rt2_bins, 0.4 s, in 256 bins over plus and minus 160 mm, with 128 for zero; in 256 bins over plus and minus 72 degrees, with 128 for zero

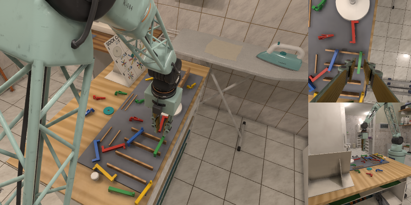R 631 -165 983, 4 -2 -100, -20 -98 1, 28. Base. Camera 70 -247 1726, 68 15 -72, 24 -97 3

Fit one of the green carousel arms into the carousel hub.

0 116 127 90 129 131 129 214 128 128 128
